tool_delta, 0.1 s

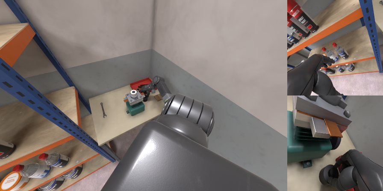R 13 667 603, 0 100 0, -96 0 28, 11, tips 15 29 125, 15 68 126, 6 43 74, -10 40 66, -22 39 60. L -395 575 -69, 0 100 0, 80 0 -60, 96, tips 15 12 123, 21 -106 124, 4 -106 125, -13 -107 122, -28 -104 102. Base. Head -58 47. Camera 717, 0 74 68, 100 0 0

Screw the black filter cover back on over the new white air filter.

R500500501500500500489t501517494i503480494m500500497r500500497l501500498 L500500500 B500500500 E500500
